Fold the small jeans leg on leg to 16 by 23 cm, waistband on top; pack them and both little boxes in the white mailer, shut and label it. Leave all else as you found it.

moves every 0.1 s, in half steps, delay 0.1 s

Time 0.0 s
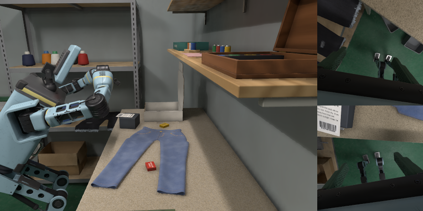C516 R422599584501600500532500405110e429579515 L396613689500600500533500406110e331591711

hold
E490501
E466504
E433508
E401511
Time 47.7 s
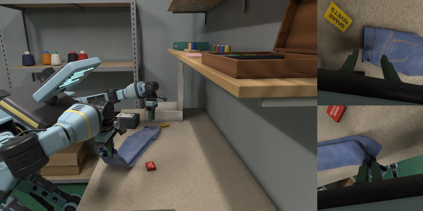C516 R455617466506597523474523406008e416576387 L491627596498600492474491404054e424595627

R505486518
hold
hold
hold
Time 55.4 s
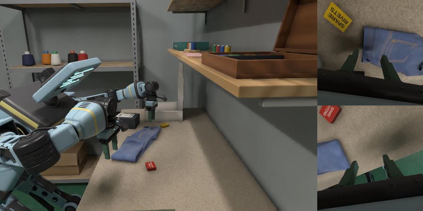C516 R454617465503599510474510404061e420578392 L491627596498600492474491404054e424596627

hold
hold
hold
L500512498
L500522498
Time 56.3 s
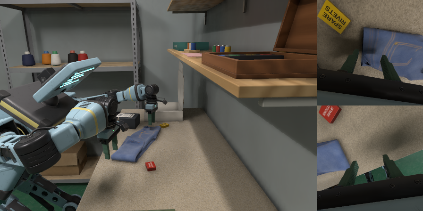C516 R454618465503600509474510404061e421578392 L491633596498600492474491404054e423598628

L500534496
L502532496e496506502
L502530498
L500524498
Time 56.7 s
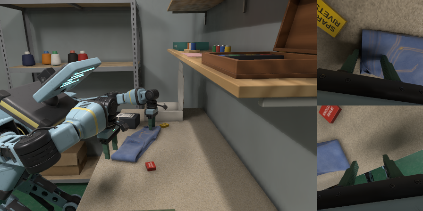C516 R454618465503600510474510404061e421578392 L491641595498600492474491404054e423601628

L500516498
hold
hold
L500506496498500500493
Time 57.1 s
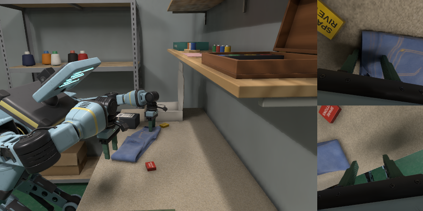C516 R454618465503600510474510404061e420578392 L491643595498600492474492404053e422601628

L498506494498500500490
L497506492496500502490
L498506494496500502490
L498506494496500502500
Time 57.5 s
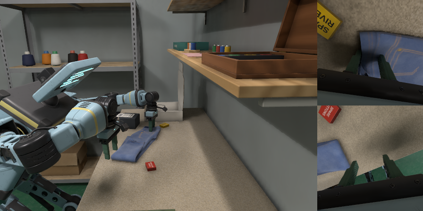C516 R454618465503600510474510404061e421578392 L491643594497599490474489404035e422601628

L498506496496500502492
L498506494496500502500
L500506496496500502493
L498506494492500503500
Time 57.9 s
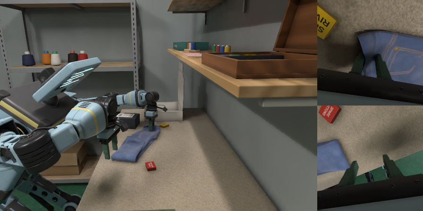C516 R454618465503600510474510404061e421578392 L490643592496599486474486405022e422602628

L498506496490500503492
L500506494490500503500
L500506494490500503492
L500506496494500502500
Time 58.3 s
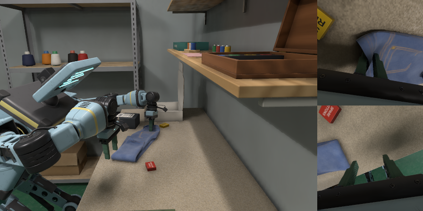C516 R454618465503600510474510404061e421578392 L490643591495598479474478406011e422603629

L500510496498500502495
L502510498500500500495
hold
hold
hold
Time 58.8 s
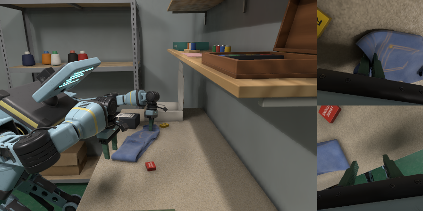C516 R454618465503600510474510404061e420578392 L490642590494597477474476407008e422603629

hold
L502492500500500500500
L502474498498500500500
L500458496496498500500
L497448492494498502500
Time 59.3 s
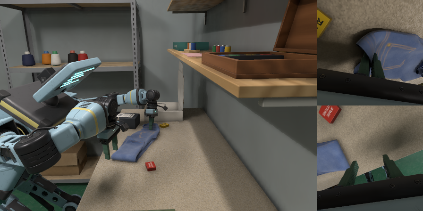C516 R455618465503600509474510404061e421578392 L490639590493597475474475407007e422602628

L495446486494500502500
L495448482e506476496
L493448480
L492448476504500500500
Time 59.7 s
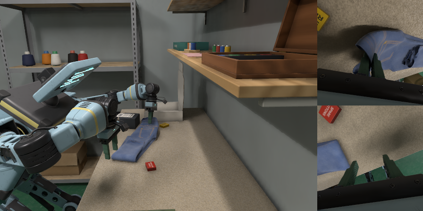C516 R455618465503600509474510404061e421578392 L489627587493596472475472407007e424598627

L492452470508500497500
L492456466508502497500
L490460465506500498500e511474487
L490464465506500500500e509466487
